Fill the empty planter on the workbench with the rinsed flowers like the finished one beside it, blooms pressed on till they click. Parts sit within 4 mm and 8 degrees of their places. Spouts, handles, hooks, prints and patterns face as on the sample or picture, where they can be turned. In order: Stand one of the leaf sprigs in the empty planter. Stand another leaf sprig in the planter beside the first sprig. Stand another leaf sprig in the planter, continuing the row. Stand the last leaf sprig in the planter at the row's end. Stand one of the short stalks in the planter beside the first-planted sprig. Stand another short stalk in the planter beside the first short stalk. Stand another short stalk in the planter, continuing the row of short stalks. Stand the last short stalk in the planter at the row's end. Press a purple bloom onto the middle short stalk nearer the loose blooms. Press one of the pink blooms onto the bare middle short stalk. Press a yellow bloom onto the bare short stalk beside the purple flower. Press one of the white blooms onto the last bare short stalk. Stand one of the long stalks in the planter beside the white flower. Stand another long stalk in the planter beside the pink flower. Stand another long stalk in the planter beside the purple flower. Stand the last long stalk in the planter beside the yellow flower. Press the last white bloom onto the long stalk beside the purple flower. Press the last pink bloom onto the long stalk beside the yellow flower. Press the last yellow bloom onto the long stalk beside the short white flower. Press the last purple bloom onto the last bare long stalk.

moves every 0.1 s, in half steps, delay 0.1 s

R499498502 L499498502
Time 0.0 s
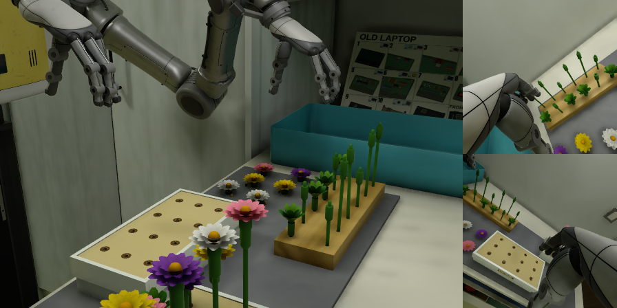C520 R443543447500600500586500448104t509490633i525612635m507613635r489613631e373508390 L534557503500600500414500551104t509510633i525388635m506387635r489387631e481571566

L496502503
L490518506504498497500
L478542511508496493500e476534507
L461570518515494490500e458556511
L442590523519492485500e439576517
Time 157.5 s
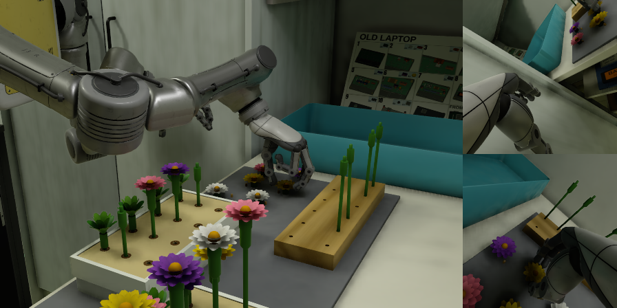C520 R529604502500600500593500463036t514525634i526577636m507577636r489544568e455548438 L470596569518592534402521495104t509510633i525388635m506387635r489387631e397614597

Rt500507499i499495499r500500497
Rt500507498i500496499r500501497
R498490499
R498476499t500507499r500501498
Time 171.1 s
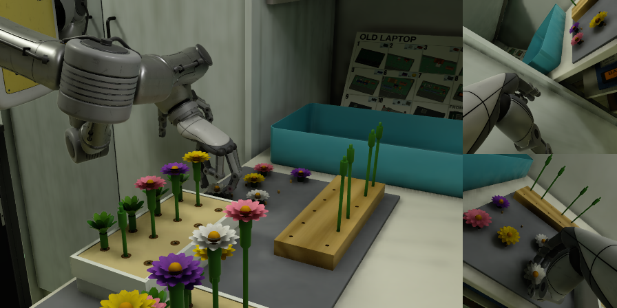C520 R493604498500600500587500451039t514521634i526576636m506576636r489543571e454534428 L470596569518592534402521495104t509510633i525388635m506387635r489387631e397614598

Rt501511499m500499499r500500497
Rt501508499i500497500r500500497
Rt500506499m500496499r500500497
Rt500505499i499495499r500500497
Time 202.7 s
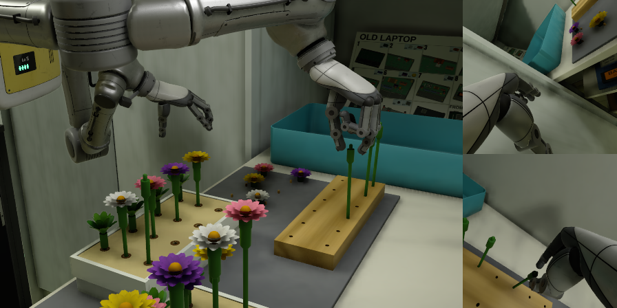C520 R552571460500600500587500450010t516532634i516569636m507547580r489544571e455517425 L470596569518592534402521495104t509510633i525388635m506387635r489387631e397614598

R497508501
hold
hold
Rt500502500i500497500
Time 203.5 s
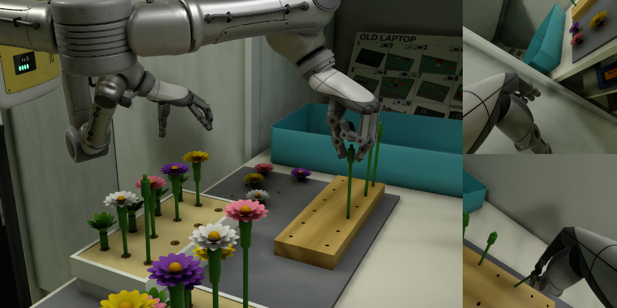C520 R552573460500600500587500450003t516536634i517564636m507547580r489544571e455518425 L470596569518592534402521495104t509510633i525388635m506387635r489387631e397614598

Rt500502499i500497499
Rt501506498i501494497m500500498r500500498
Rt501506498m500500496r500500497
Rt501507498i501493498r500500497
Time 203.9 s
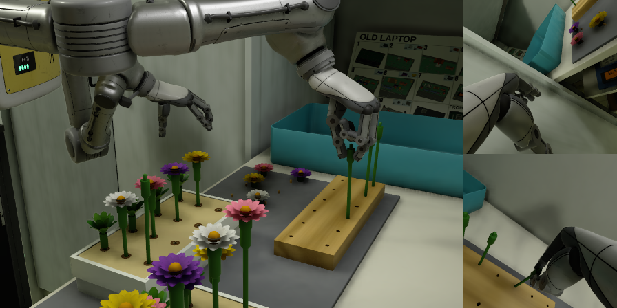C520 R552573460500600500587500450001t516537634i517562635m507547579r489544570e455518425 L470596569518592534402521495104t509510633i525388635m506387635r489387631e397614598

Rt501507498m500500497r500500497
Rt501507498m500500497r500500497
Rt501506498m500500497r500500497
hold
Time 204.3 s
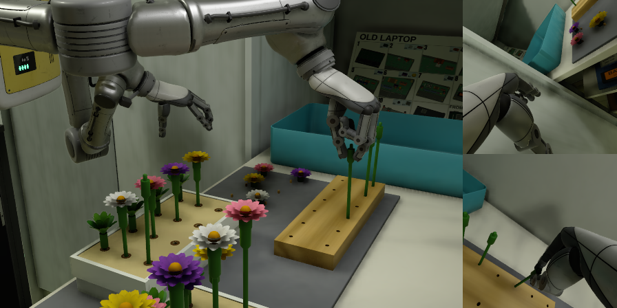C520 R552573460500600500587500450001t516538634i517562636m507547574r489544566e455518425 L470596569518592534402521495104t509510633i525388635m506387635r489387631e397614598

R499494502m500500498r500501498
R499482502
R496464503
R496446503
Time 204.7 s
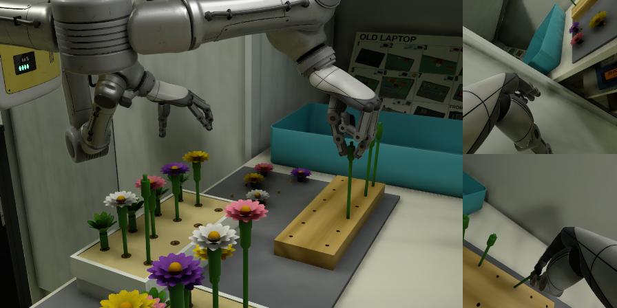C520 R552571460500600500587500450001t516537634i517561636m507547572r489545564e455517425 L470596569518592534402521495104t509510633i525388635m506387635r489387631e397614598

R494436499
R474432488
R450436475502502501500
R425444462502504501500
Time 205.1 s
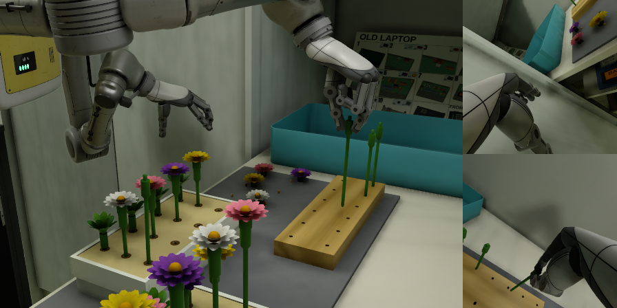C520 R549559458500600500587500450001t516537634i517562636m507547572r489545564e454511423 L470596569518592534402521495104t509510633i525388635m506387635r489387631e397614598

R409454453504504502500e442482430
R401464451504506502500e434488428
R400470449504506502500e429490430
R398474449503506504500
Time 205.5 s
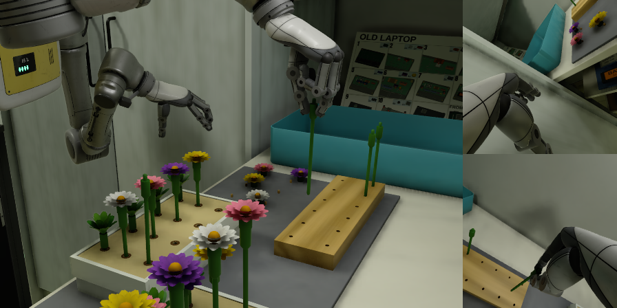C520 R531550449501600502585501447001t516537634i517562636m507547572r489545564e442506409 L470596569518592534402521495104t509510633i525388635m506387635r489387631e397614597

R398480449503506504500
R398484449504506505500
R398484449504504505500
R398488449503504504500
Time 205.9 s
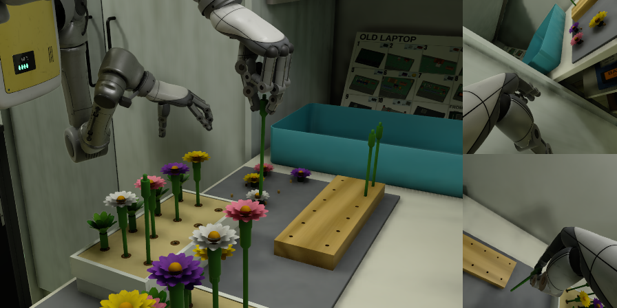C520 R510546438500600504583503444001t516537634i517562636m507547572r489545564e425503395 L470596569518592534402521495104t509510633i525388635m506387635r489387631e397613598

R398490449503506504500
R405496453503506504500
R414500458503504504500
R429508467503504504500
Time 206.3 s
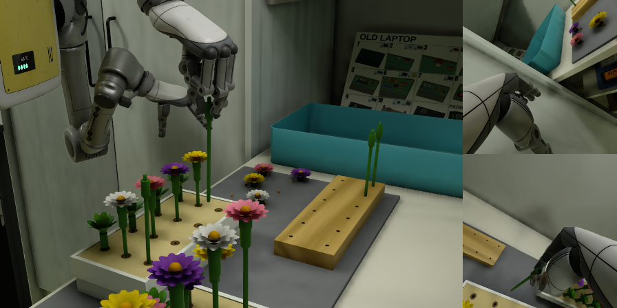C520 R491545428499600506581504441001t516537634i517562636m507547572r489545564e405499386 L470596568518592534402521495104t509510633i525388635m506387635r489387631e397613598

R445512475
R465512486502502501500
R480512491502502501500
R490508497
